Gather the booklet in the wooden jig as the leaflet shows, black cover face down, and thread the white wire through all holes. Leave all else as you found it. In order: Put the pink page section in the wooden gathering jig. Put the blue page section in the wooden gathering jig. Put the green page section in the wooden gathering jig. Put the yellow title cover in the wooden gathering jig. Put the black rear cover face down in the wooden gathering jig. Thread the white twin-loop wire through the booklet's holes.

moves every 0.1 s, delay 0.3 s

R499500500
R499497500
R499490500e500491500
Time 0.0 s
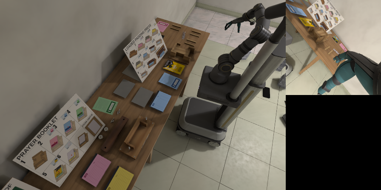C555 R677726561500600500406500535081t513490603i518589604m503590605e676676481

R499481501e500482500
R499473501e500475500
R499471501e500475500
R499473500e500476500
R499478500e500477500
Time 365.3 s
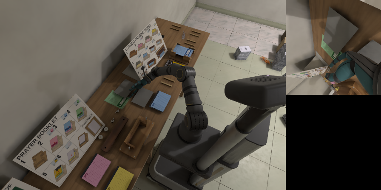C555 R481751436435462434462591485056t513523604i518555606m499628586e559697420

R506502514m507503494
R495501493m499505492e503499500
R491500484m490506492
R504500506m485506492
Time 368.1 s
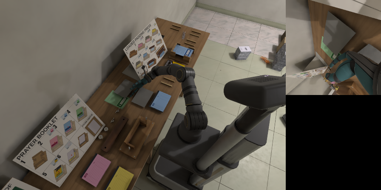C555 R481752438435462434462591484055t513523604i518555606m499627588e560698420

R491500483m496501498
R503499506m496501498
R506501513m492501497
R495500492m491500498
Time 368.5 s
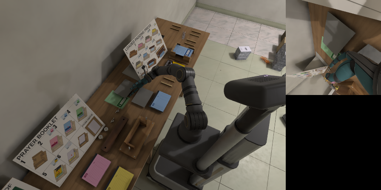C555 R481752437436461434462591484056t513523604i518555606m506628587e560698420

R492500484m495501498
R504500507m500502499
R505501512m502497505
R495501492m505495507
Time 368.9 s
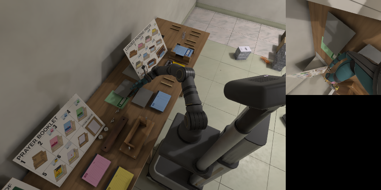C555 R481752438435462434462591484056t513523604i518555606m502628586e559698420

R492500484m507498503
R504499507m502502498
R509500516m499503496
R496500493m498503496
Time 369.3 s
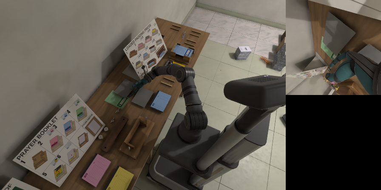C555 R481752437436461434462591484055t513523604i518555606m503626589e559698420

R491500483
R503499507m499501498
R506501513m497500500
R495500492m495501499
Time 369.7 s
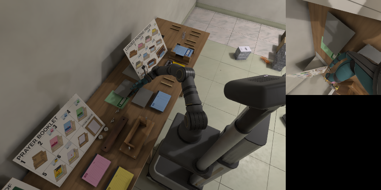C555 R481752437436461434462591484056t513523604i518555606m505628587e559698420

R491500483m497501499
R503500507m498502498
R506501513m498501499
R495501492
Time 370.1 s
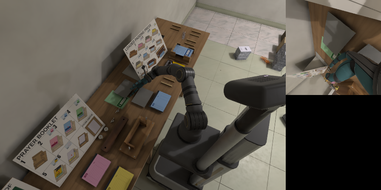C555 R481752437435461434462591484056t513523604i518555606m503628587e559698420

R492500484m501503496
R503500506m502503495
R505501513m501502496
R495501492m500503496e503500500
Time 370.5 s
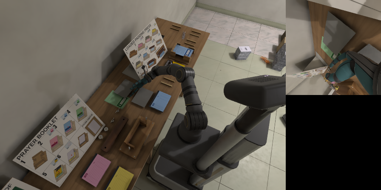C555 R481752437435461434462591484056t513523604i518555606m502628587e559698420

R492500484
R504500507m498501500
R512501524m495498503
R512501523m493497504
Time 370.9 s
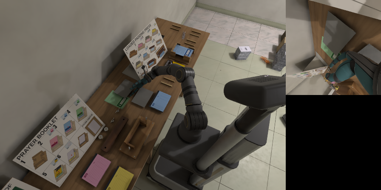C555 R481752437436461434462591484056t513523604i518555606m505628585e559698420

hold
Rm500501500
Rm503502498
Rm504502498
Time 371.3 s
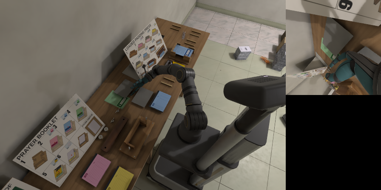C555 R483752441436461434462591484056t513523604i518555606m502628587e560700421

R497491498503501499500m503503496
R494474495507504496500m502502497
R482467496511506494500m501502497
R466475502512506493500
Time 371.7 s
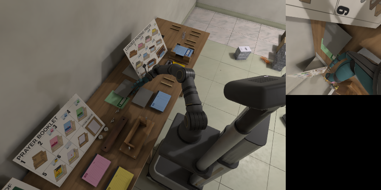C555 R483752442436461434462591484056t513523604i518555606m502628587e560701421

R451489510511506493500
R444496515510506493500
R443499516510507493500
R443501516510507494500
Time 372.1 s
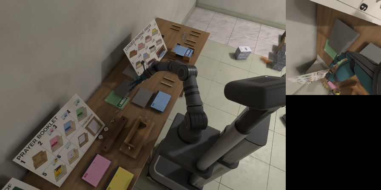C555 R479744440430471434466594495056t513523604i518555606m504628587e559689417

R454508513508506495500
R471521509505504497500
R488524505
R496517502
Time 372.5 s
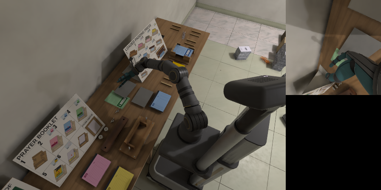C555 R456743446423488437475596512056t513523604i518555606m504628587e547693415

hold
hold
hold
hold
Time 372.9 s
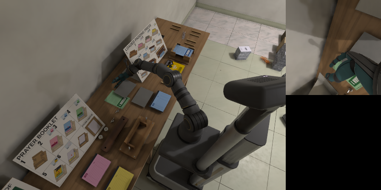C555 R449749449421492439478596517056t513523604i518555606m504628587e541700415

R501502500
R499505497
R488505479
R481503465
R497500493m498506492
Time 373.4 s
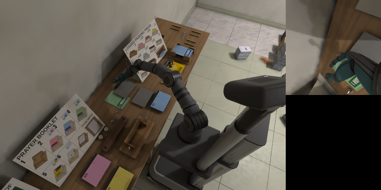C555 R448750449421492439478596517056t513523604i518555606m504628587e541700415

R515502527m494506492
R504503511m486505492
R488502477m488504492
R494502488m489504492
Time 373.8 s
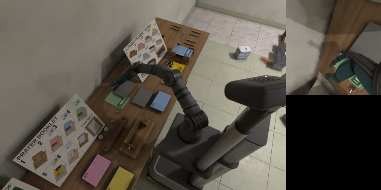C555 R446751444421494440478596518057t513523604i518555606m507630584e540696413

R513504523m490504492
R505505509m489504491
R489503476m498505492
R495503488m506506492
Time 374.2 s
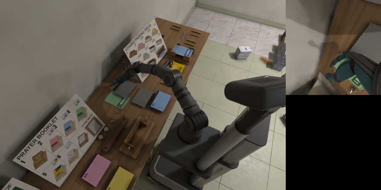C555 R446750444421494439478596519057t513523604i518555606m501630584e540697413

R513504523m510506492
R503505510m509505492
R488503477m510505492
R495502488m504505492
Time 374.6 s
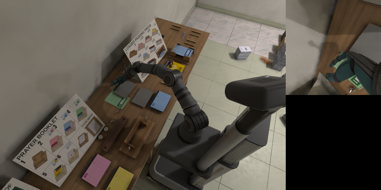C555 R446751444421494439479596518057t513523604i518555606m502630584e540696413

R513503523m491504493
R506503513m484502497
R488502477m485499500
R495502487m485499501
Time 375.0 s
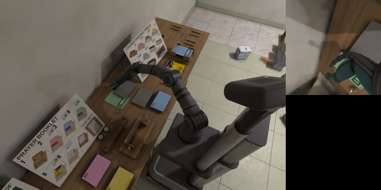C555 R445751442421493439478596518058t513523604i518555606m515632580e540697413

R514502523m485496504
R505504509m485494507
R488501476m494493507
R494500487m506497504
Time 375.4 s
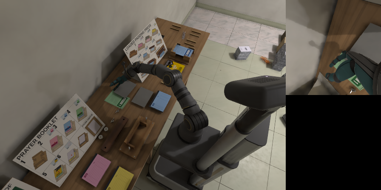C555 R446751444421494439478596518056t513523604i518555606m502629584e540697413

R510503519m514498503
R500504507m515494506
R487501476m509501499
R494498487m499503497
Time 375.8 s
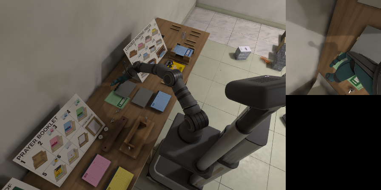C555 R447751444421495440479596519056t513523604i518555606m499627587e540696413

R514499525m494504496
R508500514m494502497
R488501476m497501498
R493500486m497502497
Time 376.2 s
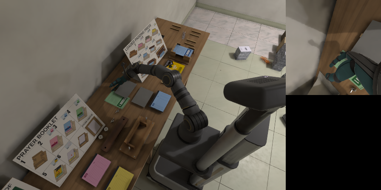C555 R446751443421493439478596517055t513523604i518555606m508627588e540697413

R513501522m495502498
R504503509m487498503
R488501476m490500500
R494500487m492502497
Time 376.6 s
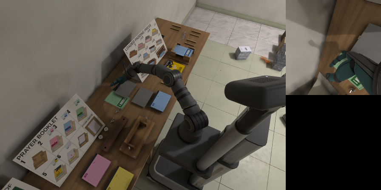C555 R446751444421493440478596518057t513523604i518555606m507629585e540697413

R512502521m496502497
R503504508m494499500
R488502476m502503496
R494501488m507505493
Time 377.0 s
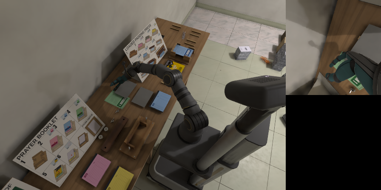C555 R446751444421494439479596519057t513523604i518555606m501629586e540696413

R512502522m509503495
R502504509m504499501
R487502475m502500500
R491500480m495500502
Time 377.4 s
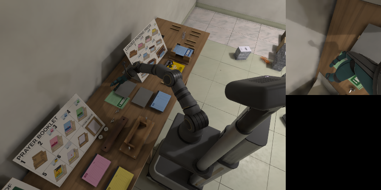C555 R446750443420494440479596519058t513523604i518555606m505631582e540696413

R509500516m488497504
R514502527m485494509
R510501518m485493506
Rm489497501
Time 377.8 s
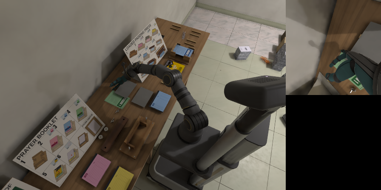C555 R445751443421494440479596518057t513523604i518555606m512631583e540696413

Rm499502497
Rm508505495
Rm510505496
Rm514506494
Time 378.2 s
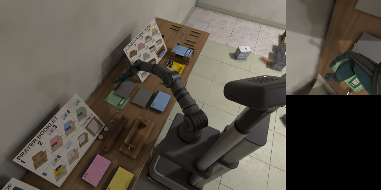C555 R448752449421493439478596517053t513523604i518555606m492623591e540701415

Rm515507491
R501501501m513507489
Rm505506490
Rm493505492
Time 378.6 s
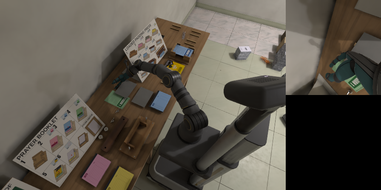C555 R449751449421492439478596517056t513523604i518555606m506628587e540701415

R500501501m485506492
Rm485506492
Rm484505492
R494503487m484505492
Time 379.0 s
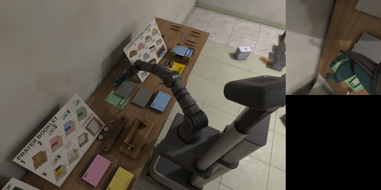C555 R449751449421492439478596517057t513523604i518555606m514630583e540701415

R482503465m484504492
R487504473m484504491
R508504515m485504491
R514505525m489504491
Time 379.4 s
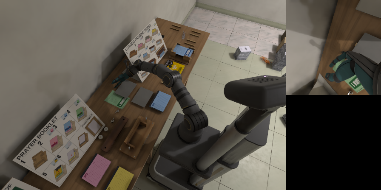C555 R448751447421493440477596518057t513523604i518555606m505631583e540700415

R496504491m496505492
R489504476m509506493
R505504508m515506492
R510506520m516505492
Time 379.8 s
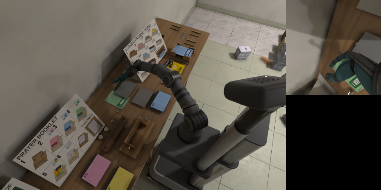C555 R448751448421492439477596517056t513523604i518555606m493628586e540700415

R492504489m516504491
R487502476m508505492
R505501509m494506492
R513501524m485506492
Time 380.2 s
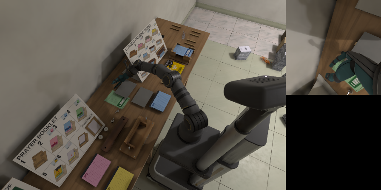C555 R448751448421493439479596517057t513523604i518555606m509630585e540700415

R496502491m485505494
R488502476m484505492
R505503508m484505492
R512504523m484503494
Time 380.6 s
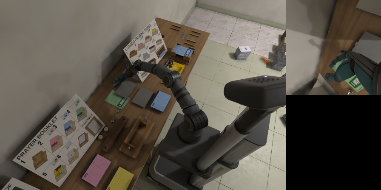C555 R448751448421492439478596517058t513523604i518555606m512631582e540700415

R496504490m485500496
R489503476m491502495
R505503508m497502496
R510505519m500499502
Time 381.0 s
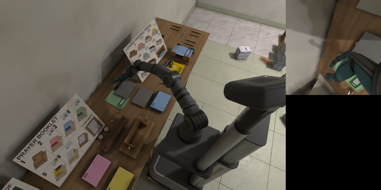C555 R448751448421492439477596517056t513523604i518555606m499629585e540700415

R493504488m505499504
R488501476m512497505
R505501509m514498503
R510502520m507496504
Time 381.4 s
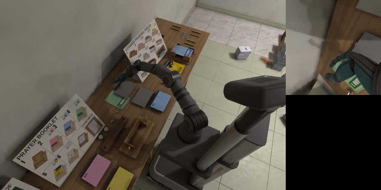C555 R448751448421493439478596517055t513523604i518555606m498626587e540700415

R493501489m499500500e502497500
R487499475m493503498
R506499510m492503497
R514500526m494502498
